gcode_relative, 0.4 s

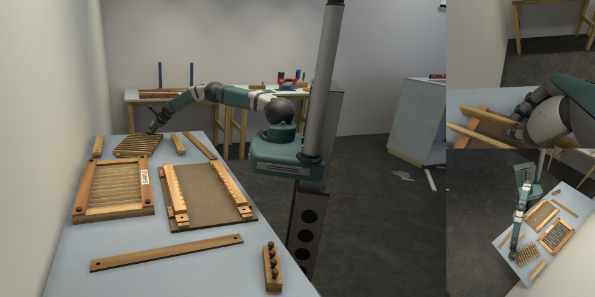R 803 -355 28, 59 32 -74, 18 -95 -27, 2, tips 15 38 125, 21 54 125, 4 55 125. Base. Camera 45 1158 617, 18 -91 -37, -98 -22 5

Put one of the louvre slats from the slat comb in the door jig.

G91 G1 X0.8 Y-2.0 Z16.2 A0.0 B0.0 C0.0 S0.5
M100 (index) -0.1 -1.2 -0.1
M100 (middle) 0.0 -1.4 -0.8
